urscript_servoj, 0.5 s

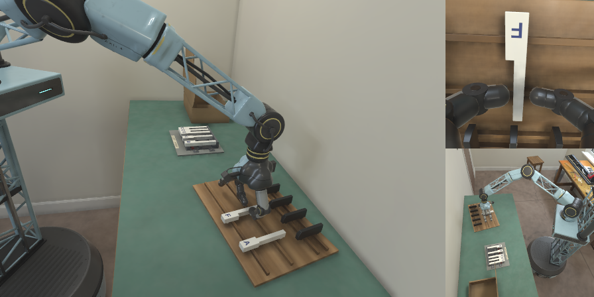R joints 19 69 41 71 -47 56 -98, 891 31 36, 1 0 -100, -59 81 0, 22, tips 0 -24 158, 30 125 157, 0 22 160, -30 122 159. Torso joints 580. Base. Camera 879 -593 555, -12 87 -47, 98 18 10
servoj([0.3369, 1.2116, 0.7084, 1.2342, -0.8218, 0.9731, -1.7104])
rq_move(218)
set_thumb([0.000, -0.024, 0.158])
set_index([0.030, 0.125, 0.157])
set_middle([0.000, 0.022, 0.160])
set_ring([-0.030, 0.122, 0.159])
set_torso([0.580])
set_base([0.000, 0.000, 0.0000])

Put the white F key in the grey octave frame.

servoj([0.3373, 1.2112, 0.7084, 1.2351, -0.8219, 0.9727, -1.7102])
rq_move(243)
set_thumb([0.000, -0.017, 0.158])
set_middle([0.000, 0.013, 0.160])
set_ring([-0.030, 0.125, 0.156])
set_base([0.000, 0.000, 0.0003])
